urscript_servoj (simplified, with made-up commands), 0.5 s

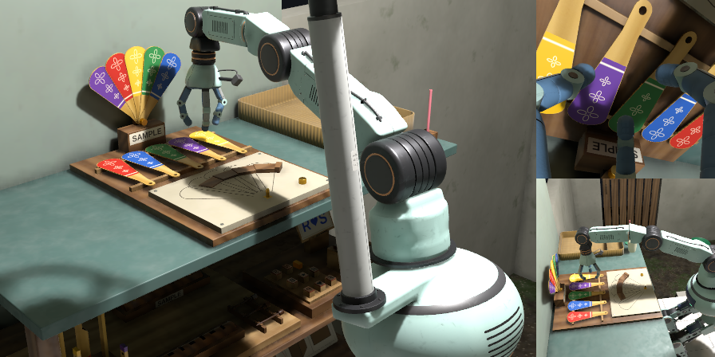R joints 9 52 32 7 89 -98, 641 -75 118, -5 10 -99, 3 99 10, 61, tips 0 -39 147, 33 19 147, -33 19 147. Torso joints 154. Base. Camera -823 1080 773, 67 -63 -40, -69 -73 -1
servoj([0.1537, 0.9029, 0.5518, 0.1249, 1.5557, -1.7028])
rq_move(146)
set_thumb([0.000, -0.039, 0.147])
set_index([0.033, 0.019, 0.147])
set_middle([-0.033, 0.019, 0.147])
set_torso([0.154])
set_base([0.000, 0.000, 0.0000])

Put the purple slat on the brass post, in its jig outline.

servoj([0.1067, 0.8659, 0.7137, 0.0161, 1.3695, -1.8400])
set_index([0.034, 0.019, 0.147])
set_middle([-0.034, 0.019, 0.147])
